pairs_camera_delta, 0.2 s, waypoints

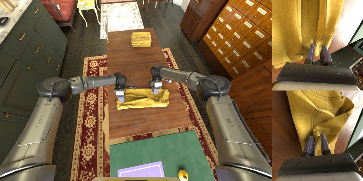R 151 6 727, 1 83 56, 15 55 -82, 20. L -108 66 701, 1 83 56, -2 56 -83, 20. Base. Head 0 64. Camera 696, 0 -44 -90

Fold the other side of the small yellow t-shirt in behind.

R: position x=-1 y=-39 z=-13 rotation rx=+0.7 ry=+0.2 rz=+0.2 | L: position x=+0 y=-33 z=-20 rotation rx=+0.6 ry=+0.0 rz=+0.0 | base forward=+0 left=+0 turn_left=+0.0 | head pan=-0.8 tilt=-0.2
